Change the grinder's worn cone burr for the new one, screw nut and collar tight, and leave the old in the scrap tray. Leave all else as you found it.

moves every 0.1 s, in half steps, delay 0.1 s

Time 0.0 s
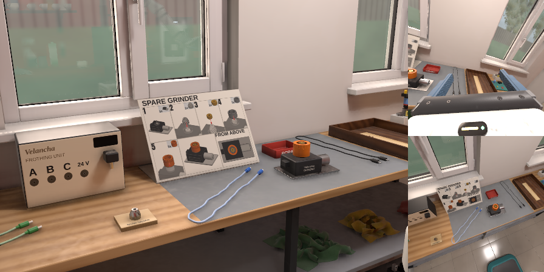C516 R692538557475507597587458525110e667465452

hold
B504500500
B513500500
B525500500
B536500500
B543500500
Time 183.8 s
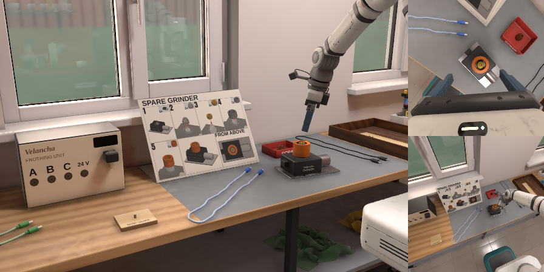C516 R588586588477596519537491592110e628474504

R519472446513530536500
R522482443513526536500
R521490448508522532500
R518496458507520526500
R510498472504514518500
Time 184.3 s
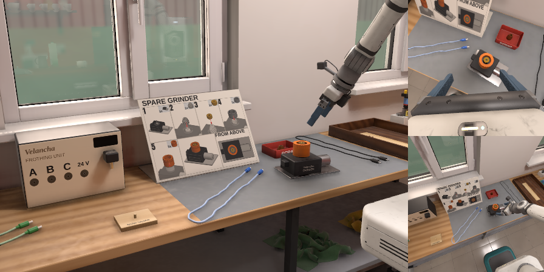C516 R593581575457583535560497580110e636467489

R506498482501508511500
R503498492501502506500
hold
hold
hold
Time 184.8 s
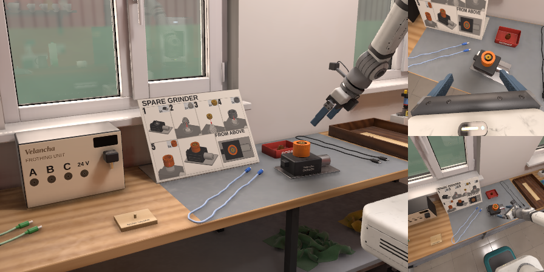C516 R594580572453579539564500577110e637467486

hold
hold
hold
hold
hold
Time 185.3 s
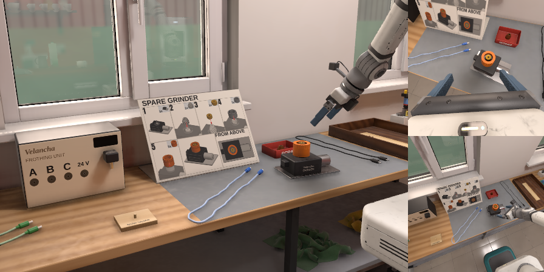C516 R594581572453579539564500577110e637467487

hold
hold
hold
hold
hold
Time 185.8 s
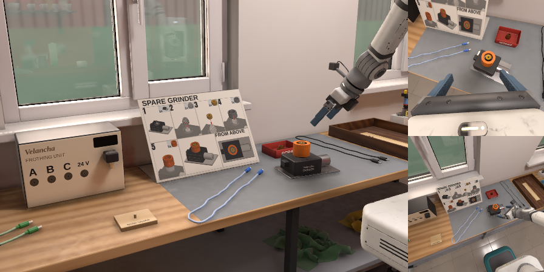C516 R594580572453579539564500577110e637467487

done
